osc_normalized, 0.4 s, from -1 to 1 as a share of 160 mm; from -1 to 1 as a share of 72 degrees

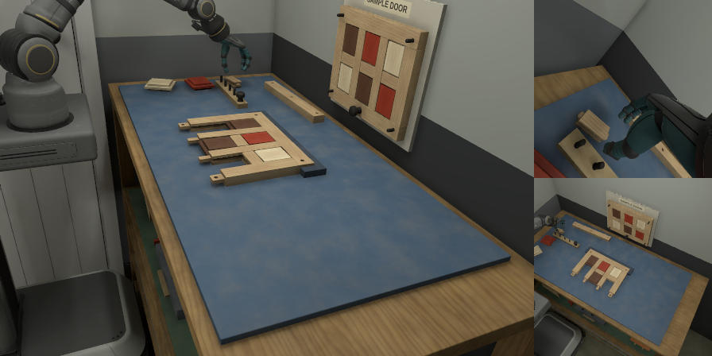R 619 170 78, 5 0 -100, 99 11 5, 45, tips 13 10 104, 18 68 106, 3 68 105. Base. Camera 146 -1148 482, 37 79 -49, 92 -39 6

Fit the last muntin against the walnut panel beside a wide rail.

[0.018, 0.043, -0.094, -0.001, 0.000, 0.017, -0.11, 0.000, 0.000, 0.000, 0.000, 0.000, 0.000, 0.000, 0.000, 0.000, 0.000, 0.000, 0.000]
